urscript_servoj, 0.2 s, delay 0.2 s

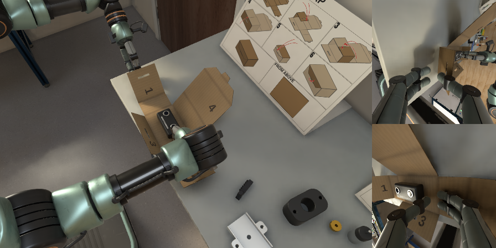R joints 11 -6 79 25 -90 91, 478 -76 823, 0 51 -86, 0 -86 -51, 12, tips 0 -15 146, 12 14 147, -12 14 146. L joints 14 18 67 68 -91 79, 472 200 848, -2 -78 -63, 0 -63 78, 13, tips 0 15 145, 12 -15 147, -12 -15 146. Torso joints 809. Base. Camera 341 -396 1500, 23 47 -85, 89 -46 -1
servoj([0.1931, -0.0993, 1.3855, 0.4421, -1.5639, 1.5958]) # right
rq_move(230) # right
set_thumb([0.000, -0.015, 0.146]) # right
set_index([0.012, 0.014, 0.147]) # right
set_middle([-0.012, 0.014, 0.146]) # right
servoj([0.2357, 0.3102, 1.1762, 1.1819, -1.5906, 1.3820]) # left
rq_move(229) # left
set_thumb([0.000, 0.015, 0.145]) # left
set_index([0.012, -0.015, 0.147]) # left
set_middle([-0.012, -0.015, 0.146]) # left
set_torso([0.809])
set_base([0.000, 0.000, 0.0000])

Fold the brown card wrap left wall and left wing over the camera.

servoj([0.1956, -0.0966, 1.3605, 0.4461, -1.5493, 1.5883]) # right
rq_move(205) # right
set_index([0.012, 0.026, 0.150]) # right
set_middle([-0.012, 0.028, 0.150]) # right
servoj([0.2362, 0.2967, 1.1585, 1.1816, -1.5780, 1.3701]) # left
set_base([0.000, 0.000, 0.0003])
